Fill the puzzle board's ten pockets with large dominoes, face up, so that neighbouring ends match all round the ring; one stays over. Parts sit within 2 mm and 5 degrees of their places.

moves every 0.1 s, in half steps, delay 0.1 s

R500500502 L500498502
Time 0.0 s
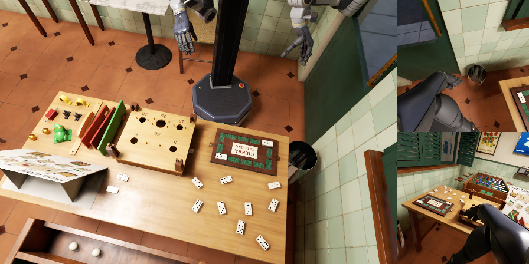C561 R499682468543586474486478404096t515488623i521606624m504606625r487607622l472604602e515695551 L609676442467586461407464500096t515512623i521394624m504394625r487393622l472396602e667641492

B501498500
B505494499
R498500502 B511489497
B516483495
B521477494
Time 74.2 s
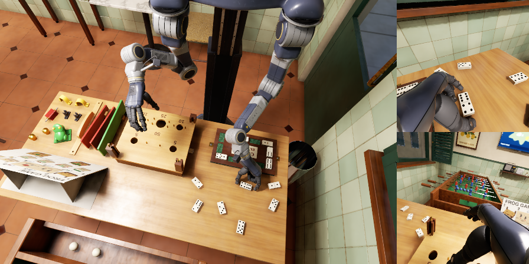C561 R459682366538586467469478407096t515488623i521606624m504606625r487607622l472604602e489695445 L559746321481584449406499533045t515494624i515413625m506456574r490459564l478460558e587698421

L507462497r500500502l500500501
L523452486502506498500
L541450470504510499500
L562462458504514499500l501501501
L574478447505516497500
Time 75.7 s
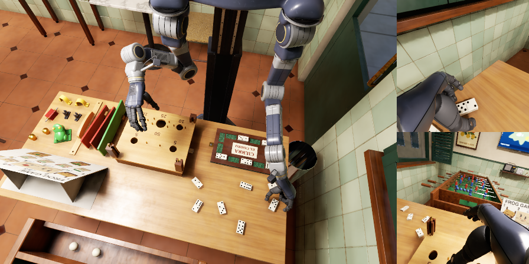C561 R459682366538586467469478407096t515488623i521606624m504606625r487607622l472604602e489695445 L588743300475588460415500553044t515494624i515413625m506456574r490459566l479461559e587698413

L493518505i500505500
L495516505t500496500i500505500
L497510504t500496500i500505500
L500504502t500496500i500505500
Lt500496500i500505500
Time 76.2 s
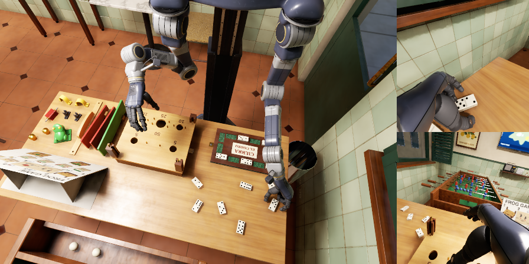C561 R459682366538586467469478407096t515488623i521606624m504606625r487607622l472604602e489695445 L587746300475588460415500553036t515489624i515419625m506456574r490459566l479461559e587698413

Lt500497500i499505500
Lt500496500i499505500
Lt500496500i500505500
Lt500496500i500505500
Lt500496500i500505500
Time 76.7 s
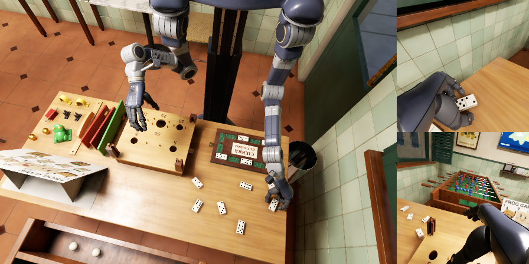C561 R459682366538586467469478407096t515488623i521606624m504606625r487607622l472604602e489695445 L587746300475588460415500553026t515483624i515427625m506456574r490459566l479461559e587698413

Lt500496500i500505500
Lt500496500i500505500m500500501
Lt500496500i500506500
Lt500495500i500506500
Lt500495500i500506500
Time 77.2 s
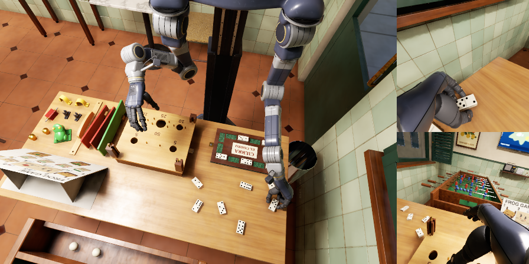C561 R459682366538586467469478407096t515488623i521606624m504606625r487607622l472604602e489695445 L587746300475588460415500553016t515477624i515435626m507456574r490459566l479461559e587698413

Lt500495500i501506500
Lt500498500
L500496502t500494499i501507498m500500499
L500484502t501487496i502513495m500500497r500500497l500500498
L499466504500502500500t502482494i503517493l501500497
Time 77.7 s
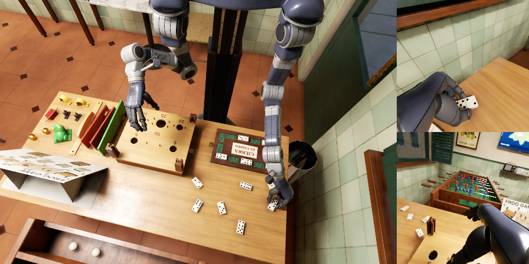C561 R459682366538586467469478407096t515488623i521606624m504606625r487607622l472604602e489695445 L587746300475588460415500553012t515475625i516439626m507456574r490459566l479461559e587698413

L494450511500510500500t502482495i503516494m500500497r500500497
L488444520500520498500t502481495i503517494m500500497r500500497l501499497
L483454530500530498500m500500497r500500497
L480468535500536500500m500500497l500500498
L478478535500538500500t502482495m500500497r500500497l500500498
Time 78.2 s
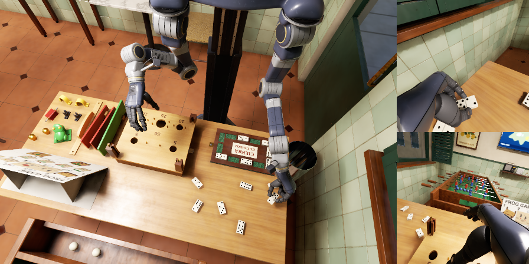C561 R459682366538586467469478407096t515488623i521606624m504606625r487607622l472604602e489695445 L584734305469589466426500567011t515474624i516439625m507456569r490460561l479460555e586698418

L478484535500538500500
L478490535500536500500m500500497r500499497l500499498
L478492535500536498500
L478494537500538498500m500500497l500499498
L476496537500538500500
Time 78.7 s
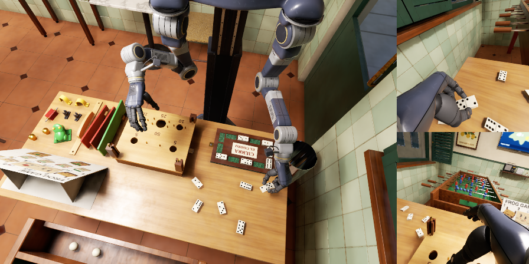C561 R459682366538586467469478407096t515488623i521606624m504606625r487607622l472604602e489695445 L576730316459589480457500590011t515473624i516439625m507456565r490459557l479459552e582697428

L476498537500538500500m500499498r500499499l500499499
L478498535500538498500
L478500535500538498500
L476500537500538500500r499499499
L476498537500536500500
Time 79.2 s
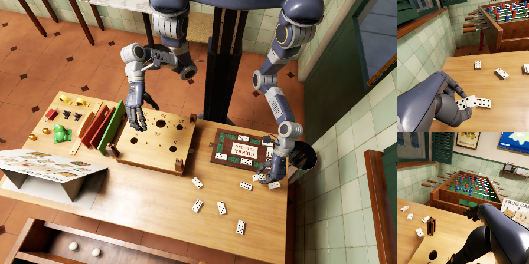C561 R459682366538586467469478407096t515488623i521606624m504606625r487607622l472604602e489695445 L570730326456590495491501600011t515473624i516439625m507455563r490458556l478458551e581697431

L476498537500536498500
L476500537500538498500
L476500535500538500500
L476498535500538500500
L476498535500538498500
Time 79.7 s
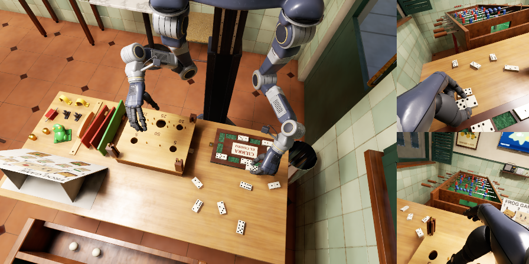C561 R459682366538586467469478407096t515488623i521606624m504606625r487607622l472604602e489695445 L563730335458590509522501597011t515473624i516439625m507455563r490457556l478458551e580697431

L476498537500536498500
L476500537500536500500
L474500536500536500500t503482495
L474500536500538500500
L476498537500538500500
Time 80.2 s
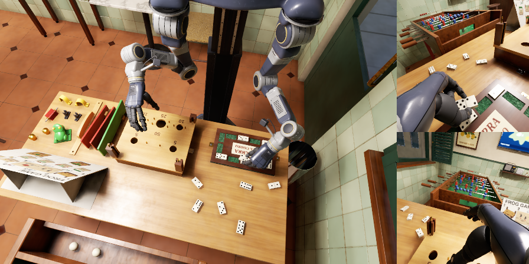C561 R459682366538586467469478407096t515488623i521606624m504606625r487607622l472604602e489695445 L556730346465591524558500582011t516474624i516439625m507455563r490457556l478458551e582697429

L476498537500536500500
L474498536500536500500
L474500536500538500500
L474500536500538498500
L474498536500536498500
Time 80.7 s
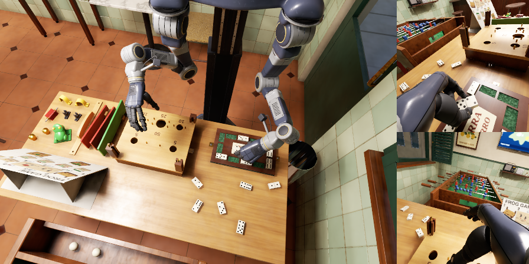C561 R459682366538586467469478407096t515488623i521606624m504606625r487607622l472604602e489695445 L549730356477591534583500556011t516474624i516439625m507455563r490457556l478458551e583698426

L474498536498536500500
L475500538498536502500
L475500538500536500500
L473500538500538500500
L473502538500538500500
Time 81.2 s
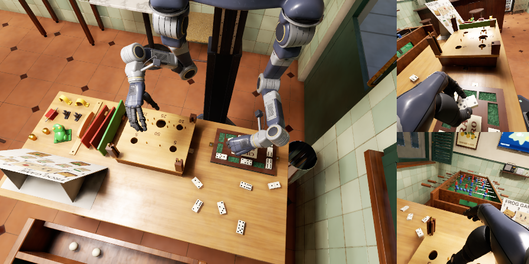C561 R459682366538586467469478407096t515488623i521606624m504606625r487607622l472604602e489695445 L543730365489591539596500528011t516474624i516439625m507455563r490457556l478458551e584698424

L473506538500536500500
L473508538498536500500
L475510538498536502500
L476518537500534502500
L479526531500530500500
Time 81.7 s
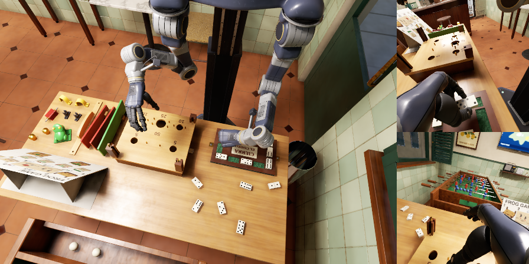C561 R459682366538586467469478407096t515488623i521606624m504606625r487607622l472604602e489695445 L536733376504592540600500490011t516474624i516439625m507455563r490457556l478458551e586698420

L486534522500520500500
L494536511498510500500
L499522506
hold
L500500502
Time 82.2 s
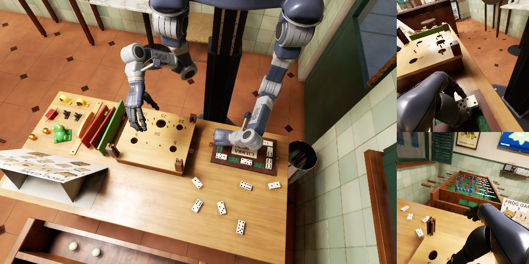C561 R459682366538586467469478407096t515488623i521606624m504606625r487607622l472604602e489695445 L534740379508592538598500480011t516474624i516439625m507455563r490457556l478458551e586698420

hold
hold
L502502502502500500500
L500506502
L500508500
L500506500
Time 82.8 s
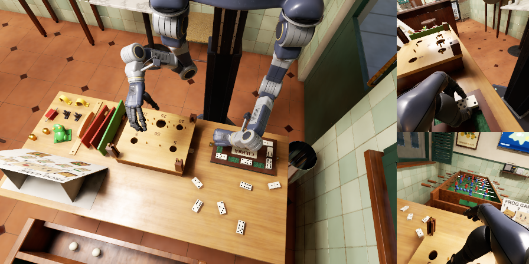C561 R459682366538586467469478407096t515488623i521606624m504606625r487607622l472604602e489695445 L533741379508592539598500480011t516474624i516439625m507455563r490457556l478458551e586698419

L502504502502500500500
L502504502504500501500
L500504500504500499500
L500504500506500499500
hold
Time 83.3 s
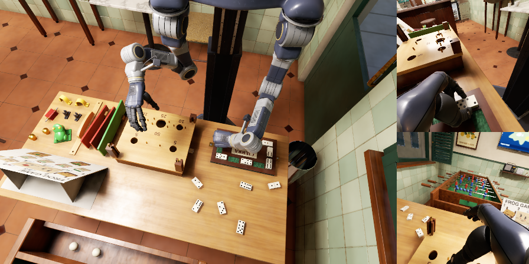C561 R459682366538586467469478407096t515488623i521606624m504606625r487607622l472604602e489695445 L533743379508590543598500480011t516474624i516439625m507455563r490457556l478458551e586698417

hold
Lt502487497i501513496
Lt500495499i500504499
Lt500501500i500499500
Lt500502500i501498500
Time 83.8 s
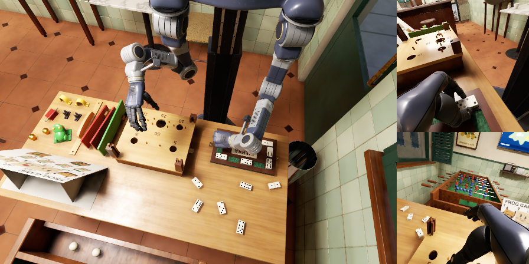C561 R459682366538586467469478407096t515488623i521606624m504606625r487607622l472604602e489695445 L534743379508590543598500480013t516474624i516438626m507455563r490457556l478458551e586698417

Lt500503500i500497500
Lt500504500i500496500
Lt499511500i499487500m500502503r500500503l501502502
Lt499511500i499485499m500501506r500501504l501502505
Lt498511500i499486499r500502507l500501504
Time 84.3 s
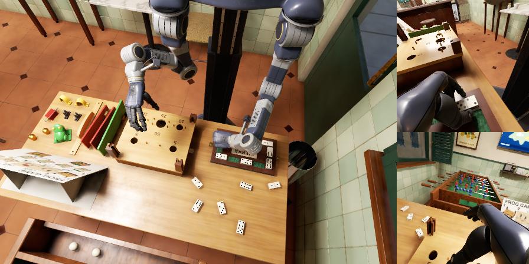C561 R459682366538586467469478407096t515488623i521606624m504606625r487607622l472604602e489695445 L533743379508590543598500480026t516483624i515427625m507456566r490458558l479460553e586698417

Li499492499m499500506r500501504l500501503
Lt498505500i500501500m499500506r500499503l500500502
L502498502t498503500i500504501r500500502
L502494500t498502500i500505501m500500503r500500502l500500502
L500478498500498500500t499499500r500500502
